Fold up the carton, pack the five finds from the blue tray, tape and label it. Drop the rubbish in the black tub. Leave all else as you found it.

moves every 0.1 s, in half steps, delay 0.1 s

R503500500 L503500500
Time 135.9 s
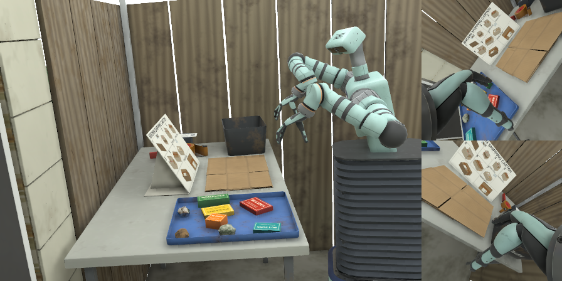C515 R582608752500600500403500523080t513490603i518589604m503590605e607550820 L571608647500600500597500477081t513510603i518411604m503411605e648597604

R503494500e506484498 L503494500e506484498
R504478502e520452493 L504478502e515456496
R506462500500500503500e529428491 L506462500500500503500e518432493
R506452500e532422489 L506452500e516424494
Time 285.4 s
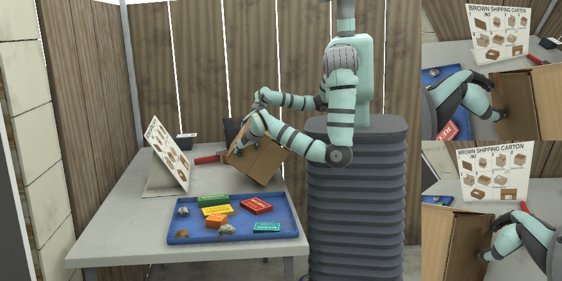C515 R537619734514568428409537517052t511507604i517572605m503572605e625595771 L529619662529567568593463497052t510493604i517428605m503429605e598609597

R474544485495490441500i501492500e393464485 L498544501495492441500i504500500
R478546487498492447500t503508500i502493500m500498500e403470469 L500548503496492446500t506500500i502500500
R484538487498494460500t504502500m500501500 L501540504499494459500t502490499i500506500m500504500
R490532488498496473500t504498500i502496500 L501532504500496472500t502479497i499513499m500507499
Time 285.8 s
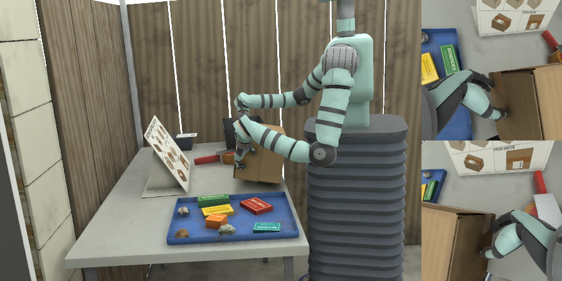C515 R532628734546551427433574509043t509515604i515573605m503568605e602587770 L529628661552551568568427504052t512493605i519428606m503429605e586607597

R497540490500498487500t503496500 L504540505500498484500t503474496i499517498m500508499
R502550490500498497500t503496500i502498500m500501500 L505550506t502485498i500512499m500504500
R504538492t504497500m500501500 L505538506t500501500i501503500m500499500
R503518495t505497501 L504518505t499518502i501491501m500495501
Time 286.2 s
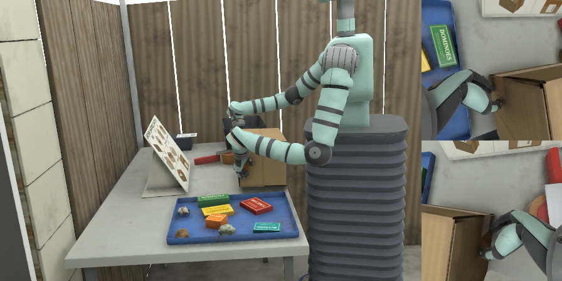C515 R531637733554544428443582508045t508512604i516569605m503570605e594585764 L529637661557544569557418505021t514472602i516440604m503436604e584607598

R501506502i502502501m500501500 L505506496t499521502i502486501m500493501
R502502512 L504500486t500521501i502486500
R502496524t501498500 L502494475t501516500i503491500
R503488531t500498500i500501500m500501500 L500486469t500505500i501500500
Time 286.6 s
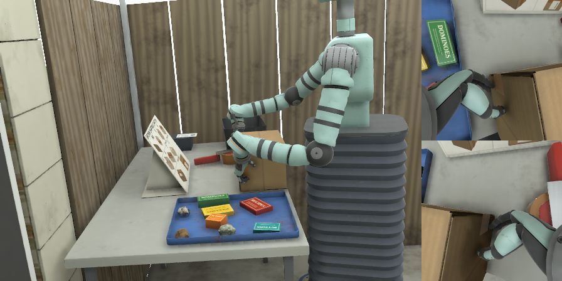C515 R531639734554544428443582507048t513509605i517571606m503571605e593585763 L530639660557544569557418505049t512490604i517427606m503430605e585607598

R503474531t500498500 L500474466t500499500i500503500
R503464531 L501466467i499504500
R501474520 L503476479t500497500
L502492493
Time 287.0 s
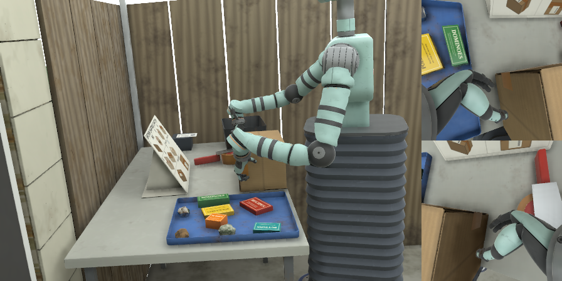C515 R531634741554544428443582508051t513508605i517571606m503571605e594583767 L529634653557544569557418505055t512495604i518427605m503429606e585605591

hold
L500500500
R503500500500500503500 L502500499498498501500e505504506
R503500500499498511500 L504500499493492511500
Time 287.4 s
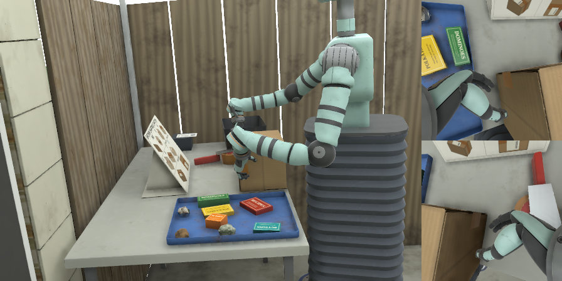C515 R531633742554544428443582507051t513507605i517572606m503571605e594582768 L529633652557544569557418505053t512493604i518428605m503429606e585605590

R504500502497496521500 L507500499488486523500
R507500502496494532500 L510502499483482533500
R506500500495494541500 L512502498480478538500
R507502499493496545500 L513500500476480543500
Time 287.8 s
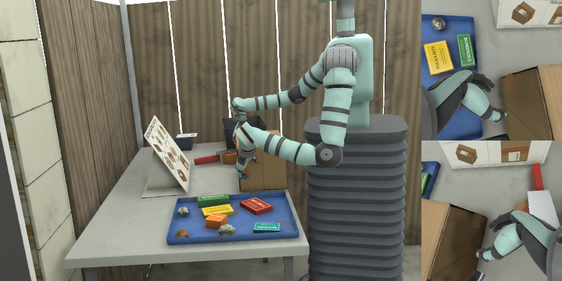C515 R531633742549551429431572504051t513507605i517572606m503571605e600585770 L530633652542558570568429518053t512493604i517428605m503429606e593607592

R507504499491496549500 L511500501475484547500
R508504501492496553500 L511500501474488550500
R510504499494498555500 L510502499474494553500
R510504499494502555500e564544465 L510504499477502553500
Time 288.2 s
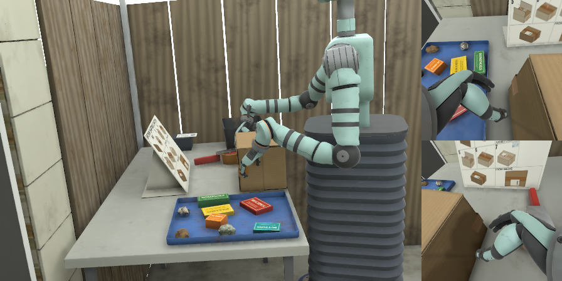C515 R532633743530563428409541498051t513507605i517572606m503571605e613593769 L531634651509579560584462538053t512493604i517428605m503429606e608609594

R510504499494504555500e560544453 L511504501481508555500
R510506497495504556500 L511504501485514554500
R512508495497506555500 L511506501490520553500
R512506495498508554500 L508506501497526552500
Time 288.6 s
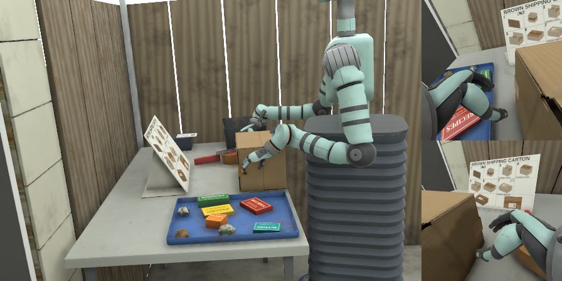C515 R533634743500567425400499499051t513507605i517572606m503571605e627602760 L532634651477585548593505536053t512493604i517428605m503429606e617606587

R510506494501508551500 L508508501503530550500e520476455
R510508494503508547500 L507508502510534546500e528484477
R510506494502510543500e523514459 L503506503516536544500e558500532
R509506495504510536500e522506479 L504510505518534537500
